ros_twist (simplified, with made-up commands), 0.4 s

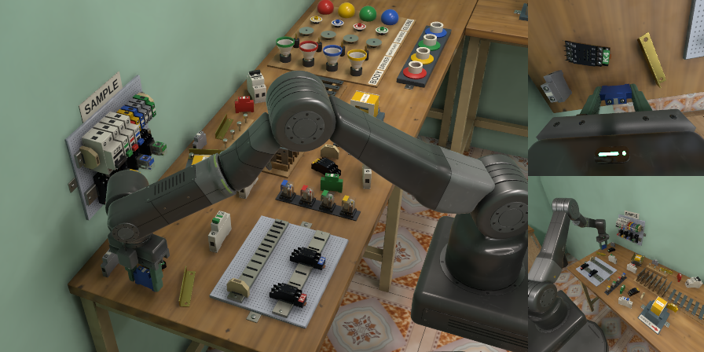R 683 275 33, 0 0 -100, -99 10 0, 51. Base. Camera 62 1037 1058, 32 -71 -63, -92 -39 -3

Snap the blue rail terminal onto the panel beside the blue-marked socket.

twist: {linear: {x: -0.031, y: -0.033, z: 0.216}, angular: {x: 0.00, y: 0.00, z: 0.01}}
gripper: {position: 0.041}
cmd_vel: {linear: {x: 0.000, y: 0.000}, angular: {z: 0.000}}
